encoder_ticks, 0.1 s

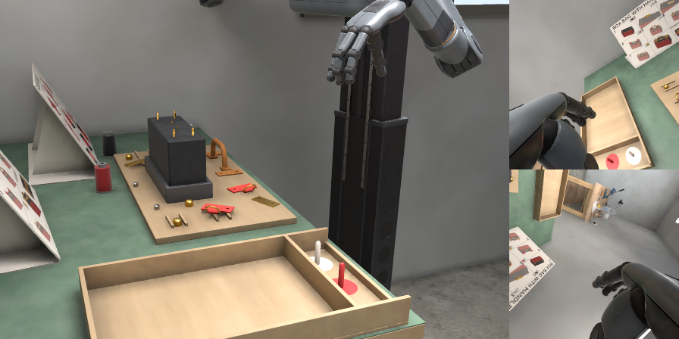R joints 20 64 -20 129 30 -36 -37, 628 -197 533, 94 -17 -29, 19 98 3, 96, tips 17 -13 122, 29 106 123, 6 107 125, -18 107 121. L joints -9 33 27 129 44 -90 1, 437 454 359, 0 0 -100, -100 0 0, 96, tips 17 13 122, 29 -106 123, 6 -107 125, -18 -107 121. Torso joints 894. Base. Camera 1210 1171 519, -57 -76 -32, -80 59 1
2273,2780,1822,3520,2393,1638,1626,96,17,-13,122,29,106,123,6,107,125,-18,107,121,1941,2427,2359,3519,2546,1019,2058,96,17,13,122,29,-106,123,6,-107,125,-18,-107,121,894,0,0,2048

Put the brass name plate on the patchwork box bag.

2272,2761,1873,3530,2543,1490,1740,96,17,-13,122,29,106,124,6,107,125,-18,107,121,1941,2427,2359,3519,2547,1018,2058,96,17,13,122,29,-106,123,6,-107,125,-18,-107,121,893,0,0,2048
